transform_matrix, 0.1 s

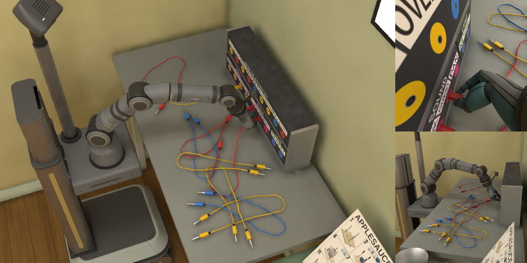R 637 -164 63, 64 45 -63, -9 -76 -64, 1, tips 9 30 103, 13 50 105, 5 38 53. Base. Camera 3 -1335 1580, 20 61 -77, 94 -34 -2
matrix: 0.767 -0.088 0.636 0.637 -0.463 -0.763 0.452 -0.164 0.445 -0.641 -0.626 0.063; gripper: 0.001; thumb: 0.009 0.030 0.103; index: 0.013 0.050 0.105; middle: 0.005 0.038 0.053
base: 0.000 0.000 0.000

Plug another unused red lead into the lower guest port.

matrix: 0.762 -0.081 0.642 0.645 -0.462 -0.763 0.452 -0.163 0.453 -0.641 -0.619 0.064; gripper: 0.000; thumb: 0.016 0.056 0.091; index: 0.018 0.022 0.090; middle: 0.005 0.037 0.053
